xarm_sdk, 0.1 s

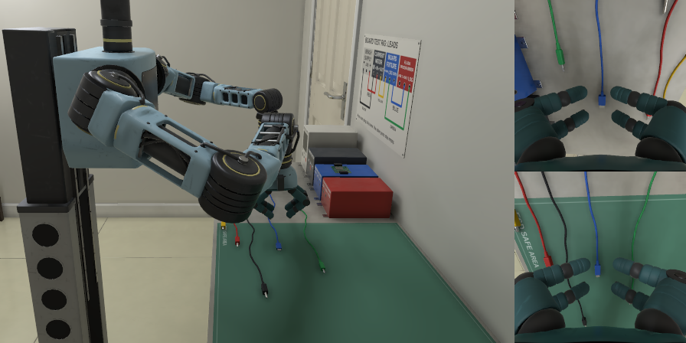R 417 -65 62, 6 3 -100, 100 -3 6, 25, tips 19 -19 109, 19 22 109, -19 22 109, -19 -22 109. L 426 268 61, 6 1 -100, -100 3 -6, 25, tips 19 19 109, 19 -23 110, -19 -23 110, -19 23 110. Base. Camera 279 -1026 509, 8 94 -33, 100 -7 3
right.set_servo_cartesian([417.0, -65.5, 61.5, 176.4, -2.0, 88.2])
right.set_gripper_position(187)
right.move_thumb(18.6, -18.5, 108.8)
right.move_index(18.6, 22.2, 109.3)
right.move_middle(-18.6, 22.1, 109.2)
right.move_ring(-18.6, -22.2, 109.3)
left.set_servo_cartesian([426.4, 267.7, 60.7, -176.4, 0.5, -92.0])
left.set_gripper_position(194)
left.move_thumb(18.6, 19.1, 109.4)
left.move_index(18.6, -22.5, 109.8)
left.move_middle(-18.6, -22.5, 109.8)
left.move_ring(-18.6, 22.8, 109.9)
base.move(0.0, 0.0, 0.0)

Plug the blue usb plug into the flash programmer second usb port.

right.set_servo_cartesian([417.3, -65.5, 38.1, 179.8, -0.1, 88.2])
right.set_gripper_position(128)
right.move_thumb(18.6, -15.1, 108.9)
right.move_index(18.6, 17.8, 108.6)
right.move_middle(-18.6, 17.6, 108.6)
right.move_ring(-18.6, -17.7, 108.7)
left.set_servo_cartesian([426.7, 267.2, 38.0, -179.7, 0.2, -92.0])
left.set_gripper_position(139)
left.move_thumb(18.6, 15.3, 107.5)
left.move_index(18.6, -17.0, 107.3)
left.move_middle(-18.6, -17.0, 107.3)
left.move_ring(-18.6, 17.7, 107.4)
base.move(-0.1, 0.0, 0.0)
